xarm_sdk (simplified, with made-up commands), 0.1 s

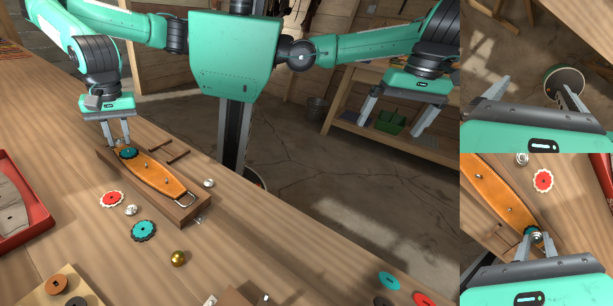R 565 -172 103, 0 0 -100, 63 -78 0, 28. L 414 474 216, 0 0 -100, 0 -100 0, 110. Base. Camera 938 207 430, -78 -16 -60, -27 96 8
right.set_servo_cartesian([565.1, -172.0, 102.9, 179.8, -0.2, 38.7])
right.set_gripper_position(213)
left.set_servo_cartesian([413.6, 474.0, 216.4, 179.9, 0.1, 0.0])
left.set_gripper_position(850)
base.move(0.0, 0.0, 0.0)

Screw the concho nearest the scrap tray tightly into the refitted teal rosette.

right.set_servo_cartesian([551.1, -164.8, 98.1, 180.2, 0.3, 44.7])
right.set_gripper_position(4)
left.set_servo_cartesian([414.2, 474.0, 216.2, 180.0, 0.1, 0.0])
base.move(0.2, 0.1, 0.0)
